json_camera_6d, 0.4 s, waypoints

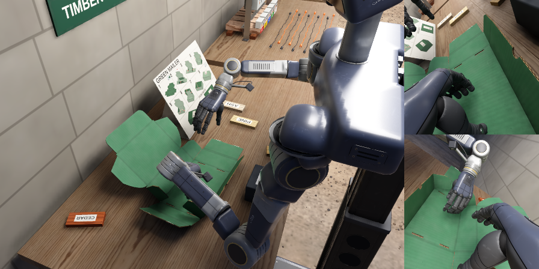R 32 -29 1254, -15 89 44, -56 29 -77, 96, tips 15 -11 123, 21 105 124, 4 106 125, -13 106 122, -27 101 104. L -34 189 1167, 1 78 63, -34 59 -73, 62, tips 15 -9 125, 21 -86 126, 4 -85 125, -12 -86 122, -28 -88 109. Base. Camera 1767, -1 -78 -63
{"right": {"position": [0.032, -0.029, 1.254], "rotation": [0.814, 0.359, -0.457, -0.563, 0.289, -0.775], "gripper": 0.096, "thumb": [0.015, -0.011, 0.123], "index": [0.021, 0.105, 0.124], "middle": [0.004, 0.106, 0.125], "ring": [-0.013, 0.106, 0.122], "little": [-0.027, 0.101, 0.104]}, "left": {"position": [-0.034, 0.189, 1.167], "rotation": [0.942, 0.202, -0.268, -0.335, 0.594, -0.731], "gripper": 0.062, "thumb": [0.015, -0.009, 0.125], "index": [0.021, -0.086, 0.126], "middle": [0.004, -0.085, 0.125], "ring": [-0.012, -0.086, 0.122], "little": [-0.028, -0.088, 0.109]}, "base": [0.000, 0.000, 0.000]}

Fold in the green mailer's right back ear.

{"right": {"position": [0.032, -0.029, 1.253], "rotation": [0.813, 0.361, -0.457, -0.564, 0.292, -0.772], "gripper": 0.096, "thumb": [0.015, -0.011, 0.124], "index": [0.021, 0.105, 0.125], "middle": [0.004, 0.106, 0.125], "ring": [-0.013, 0.106, 0.122], "little": [-0.028, 0.104, 0.102]}, "left": {"position": [-0.033, 0.216, 1.187], "rotation": [0.942, 0.205, -0.265, -0.335, 0.597, -0.729], "gripper": 0.062, "thumb": [0.015, -0.009, 0.125], "index": [0.021, -0.085, 0.126], "middle": [0.004, -0.085, 0.125], "ring": [-0.012, -0.086, 0.122], "little": [-0.028, -0.088, 0.110]}, "base": [0.000, 0.000, 0.000]}
